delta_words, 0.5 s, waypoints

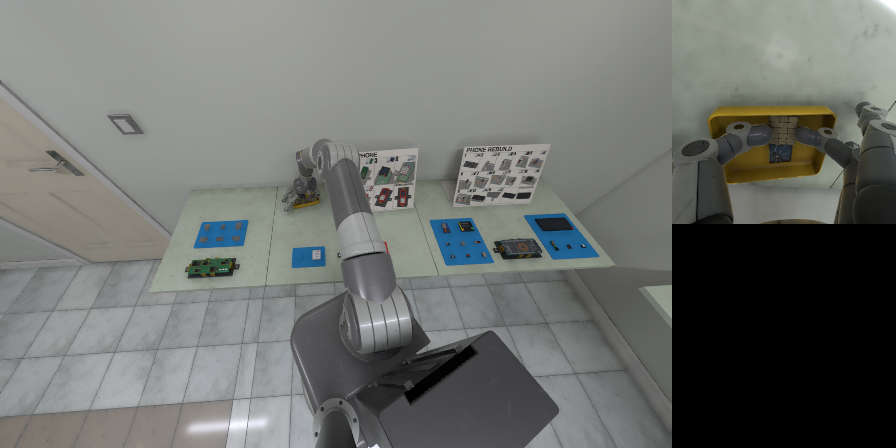R -170 902 779, -16 99 0, -94 -15 -32, 26, tips 0 -26 158, 30 98 175, 0 24 160, -30 98 176. Base. Head -28 55. Camera 916, 0 82 57, 100 0 0

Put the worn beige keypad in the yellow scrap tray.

R down 2 tipaway 0 open 6t500497500i500500500m500503500r500500500 B500500499 E502501
